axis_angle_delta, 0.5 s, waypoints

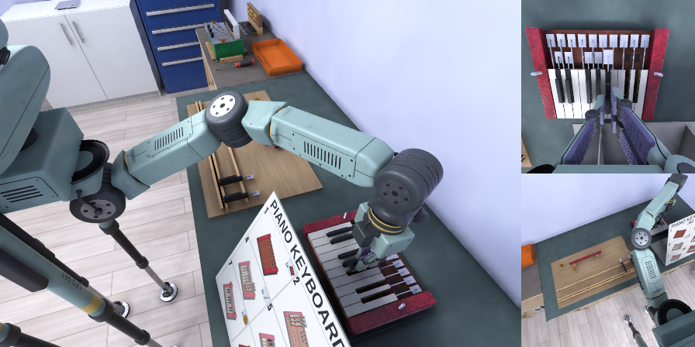R 753 -314 102, 0 0 -100, 0 -100 0, 8. Base. Camera 497 -503 641, 16 66 -73, 96 -28 -4

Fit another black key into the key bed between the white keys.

position: 0.0 0.0 -0.6; rotation: -0.88 -0.31 0.37 0.1; gripper: 0.0
base: 0.0 0.0 0.0
